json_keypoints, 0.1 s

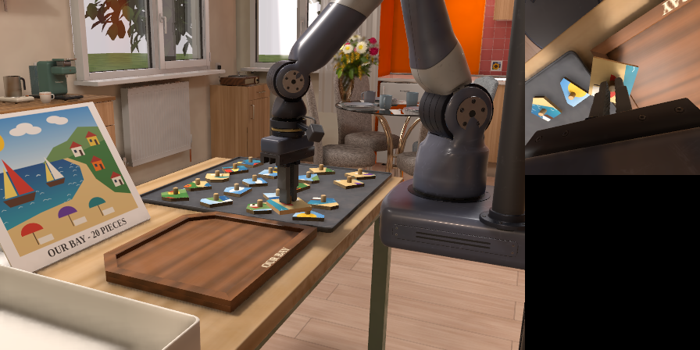R 329 218 82, -1 -1 -100, 24 97 -1, 11. Base. Camera -79 1138 376, 44 -87 -24, -89 -45 0
{"arm": {"points": [330.1, 219.3, 201.6, 325.6, 202.8, 81.8, 332.9, 233.1, 81.4]}, "base": [0.0, 0.0, 0.000]}

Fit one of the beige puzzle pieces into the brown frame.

{"arm": {"points": [330.0, 283.1, 201.0, 325.1, 274.2, 81.0, 333.6, 292.3, 81.0]}, "base": [0.1, -0.2, 0.000]}
